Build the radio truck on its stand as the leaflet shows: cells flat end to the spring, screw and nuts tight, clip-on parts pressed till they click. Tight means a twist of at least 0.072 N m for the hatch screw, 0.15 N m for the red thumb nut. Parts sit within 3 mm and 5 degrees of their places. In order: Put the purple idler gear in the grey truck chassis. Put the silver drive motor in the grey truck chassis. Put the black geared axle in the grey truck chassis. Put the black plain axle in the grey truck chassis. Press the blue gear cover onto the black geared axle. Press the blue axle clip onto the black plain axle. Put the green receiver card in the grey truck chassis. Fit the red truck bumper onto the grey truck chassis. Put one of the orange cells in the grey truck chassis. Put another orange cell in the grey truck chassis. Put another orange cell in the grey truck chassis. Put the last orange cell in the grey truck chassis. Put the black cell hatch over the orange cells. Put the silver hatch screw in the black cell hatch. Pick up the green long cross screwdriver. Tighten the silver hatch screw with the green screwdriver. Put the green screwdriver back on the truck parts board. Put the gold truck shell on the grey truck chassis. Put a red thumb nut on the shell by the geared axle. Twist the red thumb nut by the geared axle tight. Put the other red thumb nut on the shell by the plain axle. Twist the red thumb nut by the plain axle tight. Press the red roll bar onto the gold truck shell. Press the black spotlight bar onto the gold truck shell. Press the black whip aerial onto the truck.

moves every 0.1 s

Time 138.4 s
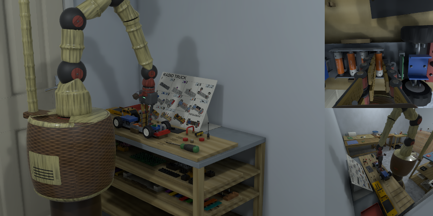C514 R479660790494600507568509427013e445497759

hold
hold
hold
hold
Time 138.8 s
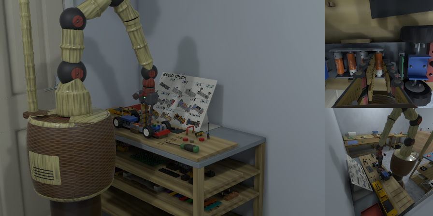C514 R480660790494600507568509427017e445497759

hold
hold
R499493499
R500484499
R503472500500503499500
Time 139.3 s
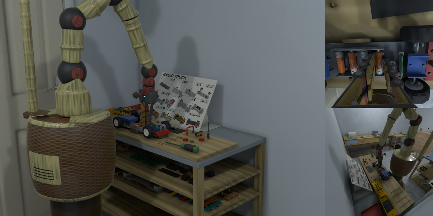C514 R480657790494600507568509427017e443496758

R505466501500508500509
R512470505499518500500
R520480508498527499500
R524491510498532499500
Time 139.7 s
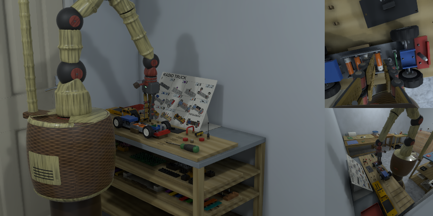C514 R485646791497600507549508413017e439490755

R525498510498533499500
R524501509498532500500
R523501509498532499500
R523500509498532499500
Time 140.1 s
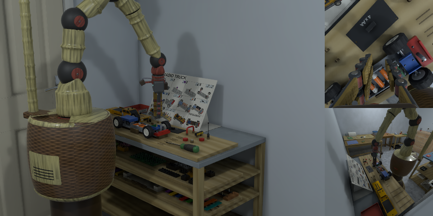C514 R495647796499600505505505400026e444493758

R523500510498533499500
R523501510498533500500
R523503509498532500500
R523507509499531500500
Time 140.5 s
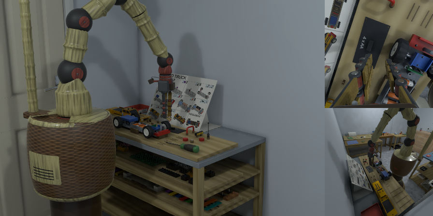C514 R505648800500600501460501408026e450497763

R521513508499529500500
R514519506499522500500
R507520503500512500500
R501512501500505499500
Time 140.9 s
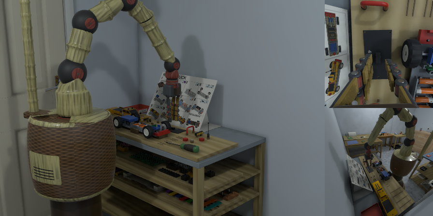C514 R512655803499600500433499425026e457504767

hold
R498498500
hold
hold
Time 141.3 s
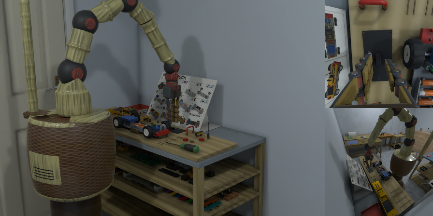C514 R512657803500600500432500426026e458504768

hold
R499504500
R499510500
R499515500
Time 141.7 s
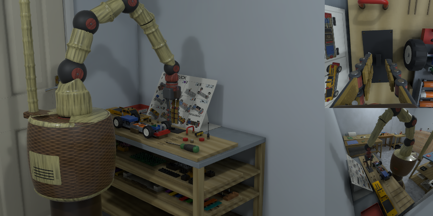C514 R512659803500600499432500426026e459506768

R500515500
R499513500
R499510499
R498505499
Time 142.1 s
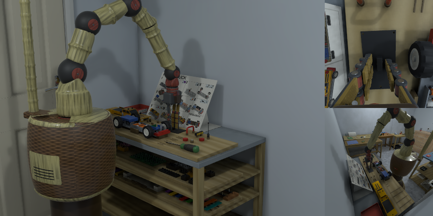C514 R512665803500600499432500426026e462510770

hold
hold
R498499499500500500474
hold
hold
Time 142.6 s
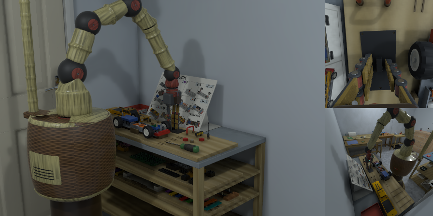C514 R512666803500600500432500426027e462510770

hold
hold
hold
R499499500
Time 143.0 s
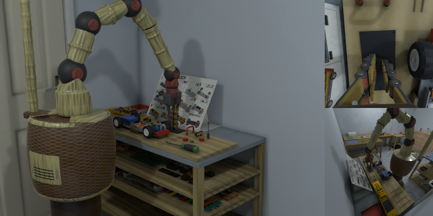C514 R512666803500600500432500426012e462510770

hold
hold
hold
hold
hold
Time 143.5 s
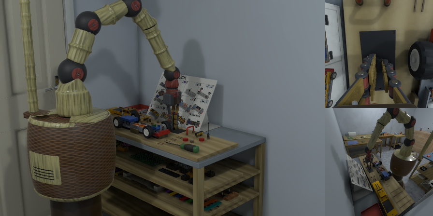C514 R512666803500600500432500426011e462510770

R499487500
R498475500500498500500
R496459499500492500500
R492453498500484500500
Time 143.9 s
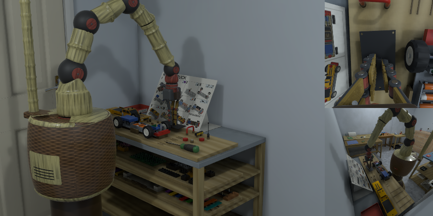C514 R511658803500600500436500423011e458504768

R488461498500475500500
R485477497500468501500
R484491497499465501500
R485496497499464501500
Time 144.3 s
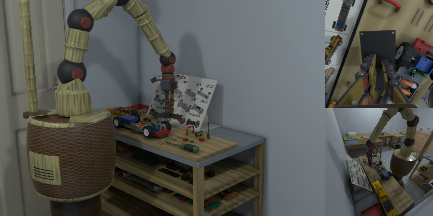C514 R506646802500600500472500404011e450497764

R483498497500464500500
R483497497500464500500
R483497496500464500500
R483497496500464501500
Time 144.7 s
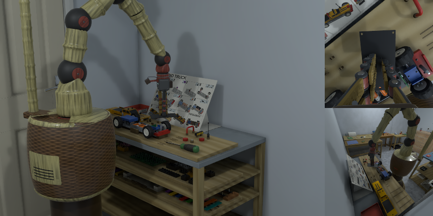C514 R500646801501600500524500403011e446495763

R483497496500464501500
R484497497500464500500
R484498497500464500500
R484497497500464500500
